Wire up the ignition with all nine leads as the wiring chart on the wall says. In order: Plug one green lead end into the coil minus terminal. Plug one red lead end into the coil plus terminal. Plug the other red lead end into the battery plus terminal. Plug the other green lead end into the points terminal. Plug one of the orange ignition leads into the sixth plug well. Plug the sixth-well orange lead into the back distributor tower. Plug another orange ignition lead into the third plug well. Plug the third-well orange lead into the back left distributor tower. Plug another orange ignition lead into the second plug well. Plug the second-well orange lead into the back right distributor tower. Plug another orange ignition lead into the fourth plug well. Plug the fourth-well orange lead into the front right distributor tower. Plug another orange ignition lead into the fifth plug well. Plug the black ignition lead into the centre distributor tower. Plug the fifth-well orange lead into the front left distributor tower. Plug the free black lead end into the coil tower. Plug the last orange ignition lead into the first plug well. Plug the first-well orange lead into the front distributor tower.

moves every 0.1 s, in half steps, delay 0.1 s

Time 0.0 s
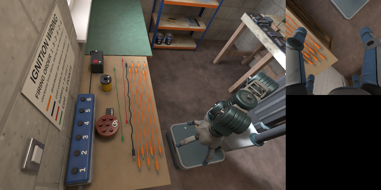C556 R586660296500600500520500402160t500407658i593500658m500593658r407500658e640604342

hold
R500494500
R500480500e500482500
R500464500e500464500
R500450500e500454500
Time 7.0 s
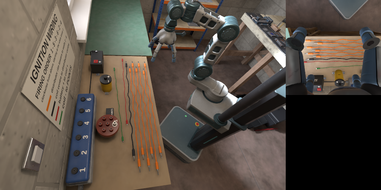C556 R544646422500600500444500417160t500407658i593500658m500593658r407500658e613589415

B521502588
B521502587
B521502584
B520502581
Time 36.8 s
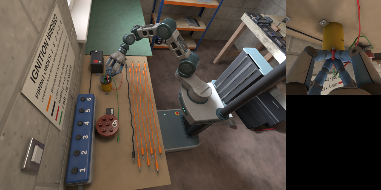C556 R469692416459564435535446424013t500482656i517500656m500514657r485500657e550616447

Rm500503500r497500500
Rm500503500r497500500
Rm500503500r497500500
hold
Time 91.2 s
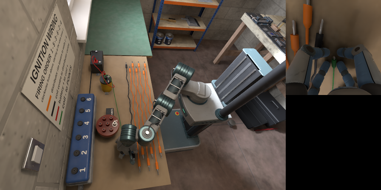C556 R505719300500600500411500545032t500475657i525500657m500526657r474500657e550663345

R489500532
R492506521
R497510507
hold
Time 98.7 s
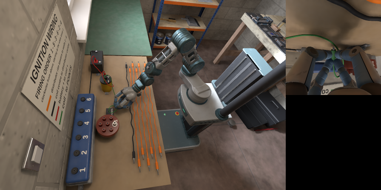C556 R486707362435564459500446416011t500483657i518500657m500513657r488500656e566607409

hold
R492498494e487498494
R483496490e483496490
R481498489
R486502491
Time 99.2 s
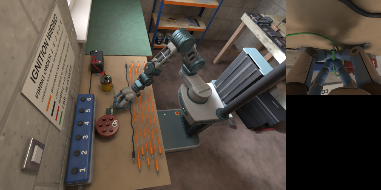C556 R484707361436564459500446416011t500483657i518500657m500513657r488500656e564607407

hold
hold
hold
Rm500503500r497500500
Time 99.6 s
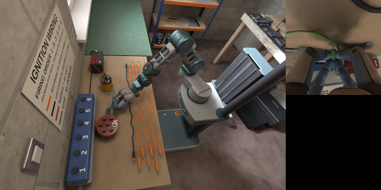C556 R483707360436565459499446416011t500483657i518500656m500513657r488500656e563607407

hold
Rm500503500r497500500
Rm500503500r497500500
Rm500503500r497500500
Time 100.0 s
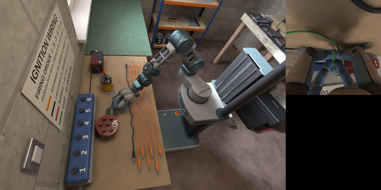C556 R483707360436565459499446416014t500483657i518500656m500516657r485500656e563607407

Rm500503500r497500500
hold
hold
hold
R493500497m500503500r496500499
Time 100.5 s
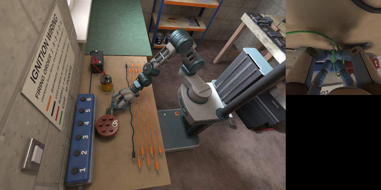C556 R483707360436565459499446416017t500483657i518500656m500519657r482500656e563607407

R490502493
R486502491m500502500r496500500
R486502491
R486500491
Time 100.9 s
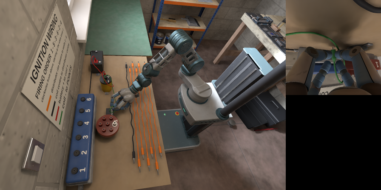C556 R482708359436565459499446416019t500483657i519500657m500521657r478500656e562608406

R486498491i493500497
hold
hold
R492498498
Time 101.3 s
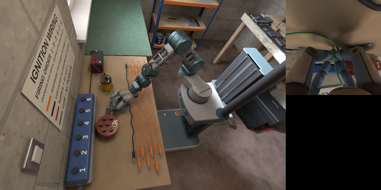C556 R481708359436565459499446416019t500483657i520500657m500521657r477500656e561609406

R496498500
hold
hold
Rt500509500i495500500m500495500r505500500
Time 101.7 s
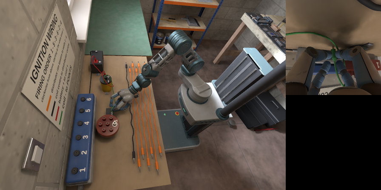C556 R482708359436565459499446416019t500483657i520500657m500521657r477500656e562608406

Rt500508500
R495498497t500507500i494500499m500495500r505500500
Rt500505499i492500498m500495500r505500500
Ri491500497m500495500r505500500
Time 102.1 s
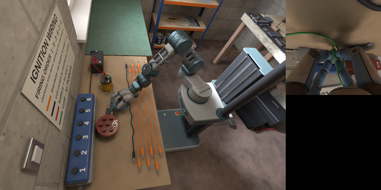C556 R482708359436565459499446416012t500485660i521500659m500516657r483500656e562608406

Rm500495500r505500500
Ri491501497m500495500r505500500
hold
hold
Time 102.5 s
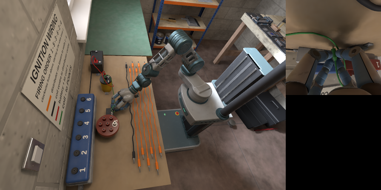C556 R482708359436565459499446416010t500485660i521500659m500514658r488500656e562608406

Rm500494499r503500501
Rr502500501
Rm500493499
Rm500492498
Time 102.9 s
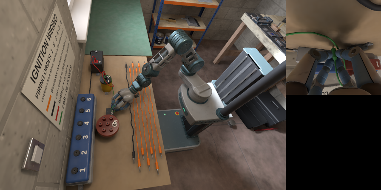C556 R482708359436565459499446416009t500485660i521500659m500513659r490500658e562608406

R496496500m500490496
R505486504m500489495
R506468505499500502500
R504446502i492500498m500498498
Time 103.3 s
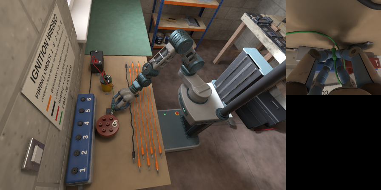C556 R482705360436564459500446416008t500484660i520500659m500511659r489500658e564606407

R488450488498500504500i493500498
R467470471496500509500i494500499
R456490463493500510500
R457498466494500508500
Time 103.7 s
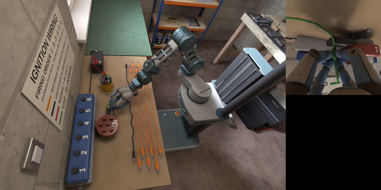C556 R477698355433560457502444417009t500485660i520500660m500513659r489500658e564605406

R469498476497500507500
R487500489
R498500499499500502500
hold
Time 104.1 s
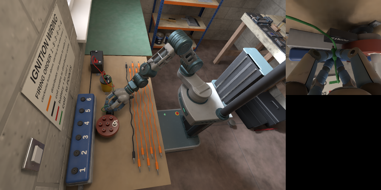C556 R473698352431557456504442418009t500485660i520500660m500513659r489500658e561607404

R500500500
hold
R500502500495504496500
R499502502491508491500
R497502501489510490500
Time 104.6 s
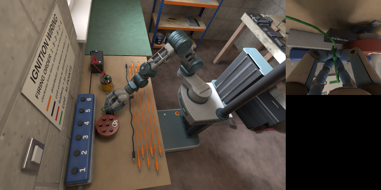C556 R473698352431558456502440420009t500485660i520500660m500513659r489500658e561607404

R497502501491510491500
R499504502494506495500
R500506500
R500510500
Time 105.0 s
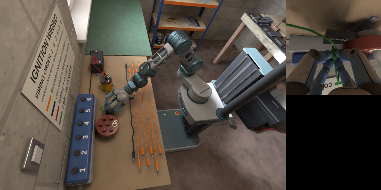C556 R473698352432559456494436423009t500485660i520500660m500513659r489500658e560608404

R500512500
R500510500
R500508500
R500508500
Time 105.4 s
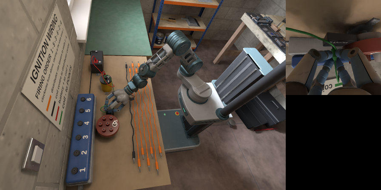C556 R473700352432558456494436423009t500485660i520500660m500513659r489500658e559608404

hold
Rm500495497
Rm500492496
Rm500489495
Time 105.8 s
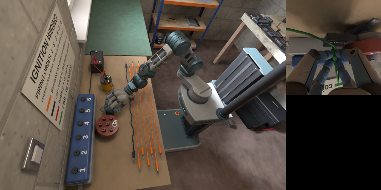C556 R473700352432558456495436424009t500485660i520500660m500513659r489500658e559608404

R500504500m500488494
R500500500m500488494
R498496499501502494500m500488494
R498492499502506487500
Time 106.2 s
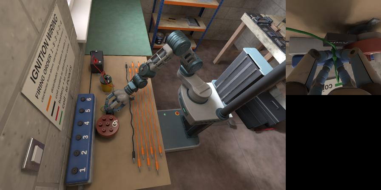C556 R473700352432559456494436423008t500485660i520500660m500511659r489500658e560608404

R498490499502508483500m500498499
R500492500502508481500i494500499
R500496500501506485500
R498498499
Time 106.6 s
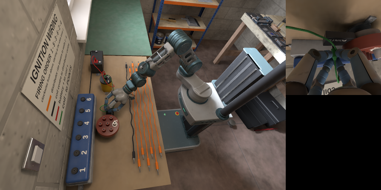C556 R473699352437567460483438423009t500485660i520500661m500512659r489500658e560606403

Ri494500499
hold
hold
hold
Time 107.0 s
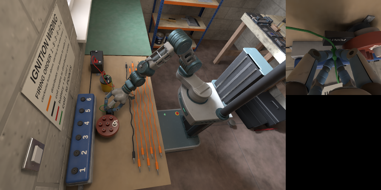C556 R473699352438568461481438424009t500485660i520500662m500513659r489500658e560606403

R500500500500502496500
R500502500502504492500
R500502500501502494500
R500504500
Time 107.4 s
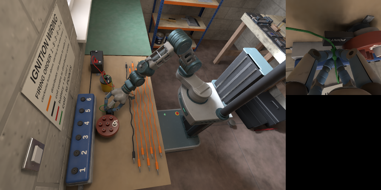C556 R473699352440570462478440424009t500485660i520500662m500513659r489500658e560606403

R499508502
R500510500
R500508500
R500508500m500495497
